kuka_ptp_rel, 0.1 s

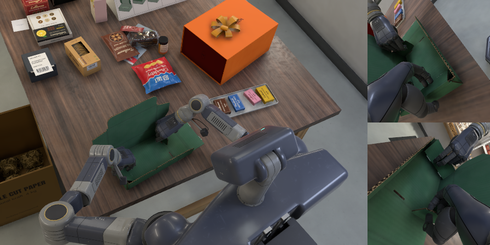R joints 39 38 -56 76 67 -74 -83, 533 -129 32, 30 5 -95, 0 100 5, 0, tips 16 37 105, 19 51 107, 7 45 61, -10 43 56, -22 42 51. L joints 37 79 -108 84 98 -45 -52, 493 91 47, 16 15 -98, -2 99 15, 39, tips 15 -18 124, 24 -73 125, 7 -72 124, -10 -41 63, -22 -39 57. Torso joints 690. Base. Camera -179 476 1496, 41 -41 -82, -60 -80 10

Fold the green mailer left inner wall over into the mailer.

R: PTP_REL {A1 0.08, A2 -0.03, A3 0.02, A4 0.01, A5 0.04, A6 -0.03, A7 -0.09}
L: PTP_REL {A1 -0.65, A2 -0.36, A3 0.84, A4 -1.33, A5 1.56, A6 -1.51, A7 -0.71}
L: GRIP(23.5)
